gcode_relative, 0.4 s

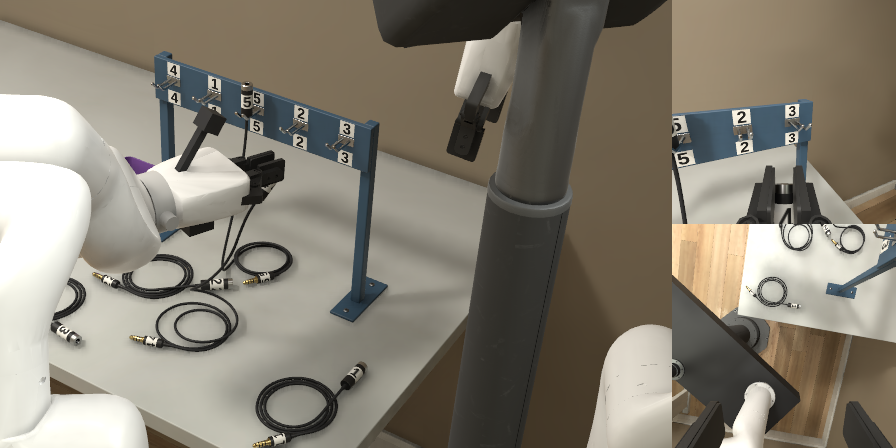R 309 -239 431, 9 11 -99, 69 -72 -2, 89. L 565 -98 260, 22 -98 -3, -98 -22 0, 14. Camera -575 376 1009, 74 -38 -56, -42 -90 6

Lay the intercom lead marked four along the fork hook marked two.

T2 G91 G1 X5.0 Y5.1 Z64.1 A-15.9 B-3.5 C5.1 S0.0
